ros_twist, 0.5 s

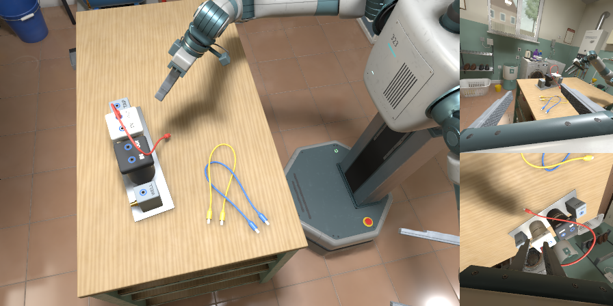R 750 -135 1045, 57 7 -82, 43 82 37, 34. L 362 472 1148, 85 -48 -21, -40 -86 32, 128. Base. Camera 733 497 1802, -14 -46 -88, -97 23 4

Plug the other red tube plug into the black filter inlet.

right_twist: {linear: {x: -0.031, y: 0.027, z: -0.079}, angular: {x: -0.58, y: 0.02, z: 0.44}}
right_gripper: {position: 0.034}
left_twist: {linear: {x: 0.000, y: 0.000, z: 0.000}, angular: {x: 0.00, y: 0.00, z: 0.00}}
left_gripper: {position: 0.128}
cmd_vel: {linear: {x: 0.000, y: 0.000}, angular: {z: 0.000}}
